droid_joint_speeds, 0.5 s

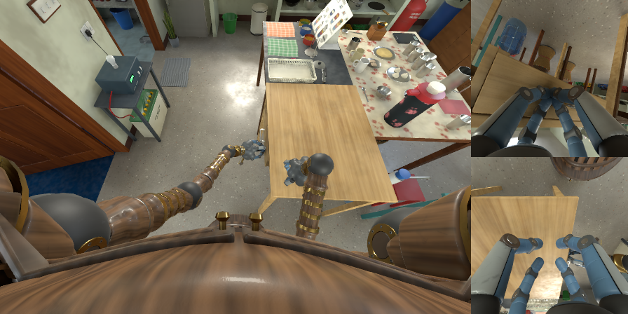R joints 14 -23 -5 138 0 -101 -54, 405 -277 265, 24 -1 -97, 70 70 16, 44, tips 0 -32 178, 32 0 179, 0 31 178, -31 0 179. L joints -15 17 -9 45 80 -37 -123, 666 -162 43, 36 -79 -50, 20 59 -78, 2, tips 0 13 179, 10 1 178, -3 -9 176, -14 3 180. Torso joints 537. Base. Camera 96 3 1077, 44 2 -90, 4 -100 0

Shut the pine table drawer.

[0.00, 0.00, 0.00, 0.00, 0.00, 0.00, 0.00, 0.78, 0.000, 0.000, 0.000, 0.000, 0.000, 0.000, 0.000, 0.000, 0.000, 0.000, 0.000, 0.000, -0.06, 0.04, 0.00, -0.06, 0.05, 0.05, -0.01, 1.00, 0.000, 0.000, 0.000, 0.000, 0.000, 0.000, 0.000, 0.000, 0.000, 0.001, 0.002, -0.001, 0.000, 0.000, 0.000, 0.000]
